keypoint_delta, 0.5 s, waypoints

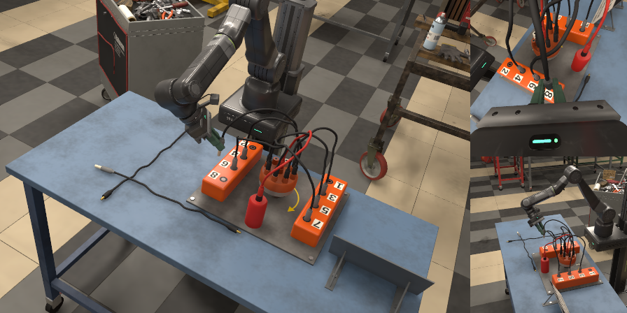R 71 819 1085, 68 73 7, 6 4 -100, 15. Base. Camera 1028, 9 62 78, 99 -14 0

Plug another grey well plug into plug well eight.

R518584497510492487510489517 B500500500
